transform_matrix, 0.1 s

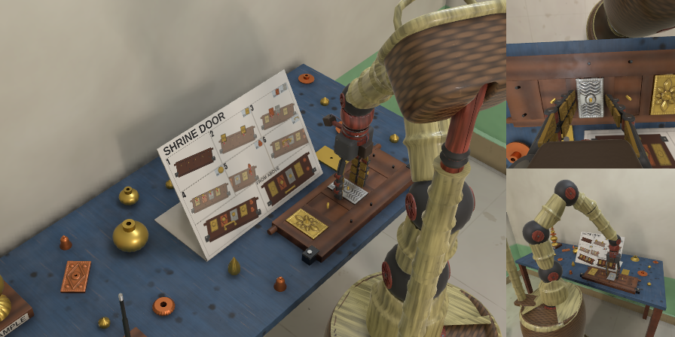R 322 -323 43, 0 0 -100, 21 98 0, 64. Base. Camera -198 1003 1422, 38 -62 -69, -85 -52 1
matrix: -0.978 0.211 -0.003 0.322 0.211 0.978 0.001 -0.323 0.003 0.000 -1.000 0.043; gripper: 0.064
base: 0.000 0.000 0.000

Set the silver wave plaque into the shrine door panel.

matrix: -0.977 0.211 -0.004 0.322 0.211 0.977 0.002 -0.324 0.004 0.001 -1.000 0.059
